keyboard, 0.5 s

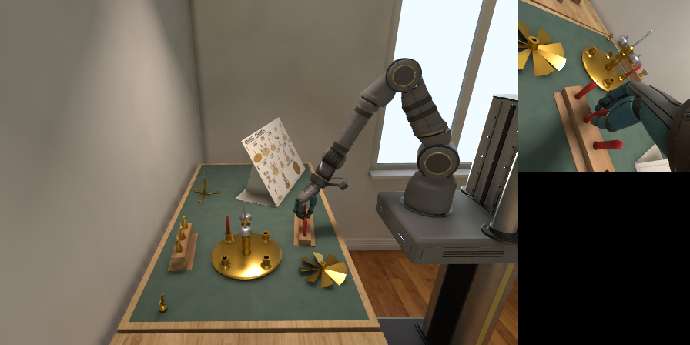R 149 544 867, 0 100 0, -92 0 -38, 8, tips 13 28 105, 20 49 105, 6 48 105. Base. Camera 1414, -1 40 92, 100 1 0

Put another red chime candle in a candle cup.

> r21 x8 thumb 1 7 -2 index 0 -2 -1 middle 0 -3 0
